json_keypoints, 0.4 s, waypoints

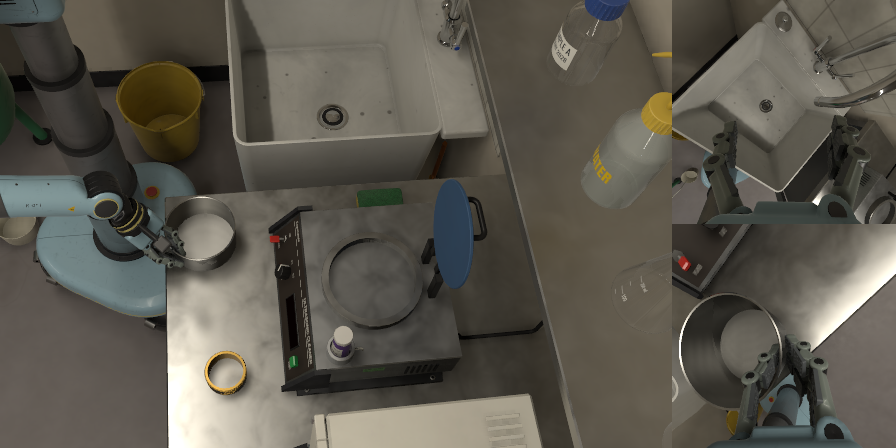R 230 -408 39, 45 -14 -88, -66 -71 -22, 4. L 601 241 276, 41 0 -91, 64 -71 29, 104. Camera 390 -1029 1378, 11 44 -89, 99 -11 6
{"right": {"points": [175.8, -391.4, 145.0, 237.8, -399.5, 41.9, 221.7, -416.9, 36.5]}, "left": {"points": [552.2, 241.1, 385.7, 640.8, 196.8, 293.9, 561.7, 285.4, 258.5]}}

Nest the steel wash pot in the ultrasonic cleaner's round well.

{"right": {"points": [176.0, -391.4, 150.9, 236.5, -401.1, 47.3, 223.3, -415.4, 42.8]}, "left": {"points": [552.3, 241.0, 385.7, 641.0, 196.7, 293.9, 561.8, 285.3, 258.4]}}
